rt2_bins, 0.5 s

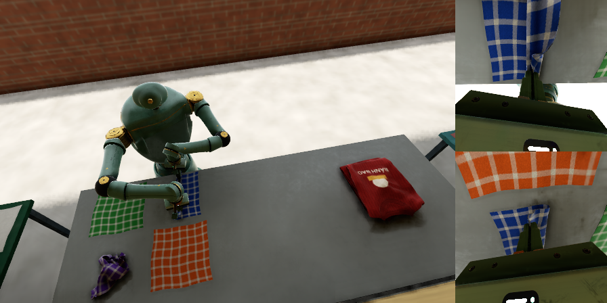R 552 -172 876, -9 -3 -100, -34 -94 6, 2. L 365 -72 880, 2 -8 -100, -63 -78 5, 2. Base. Camera 1113 -235 1955, -51 35 -78, 61 79 -4

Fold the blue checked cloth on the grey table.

0 128 128 128 128 128 128 255 128 128 128 128 128 128 255 144 153 128
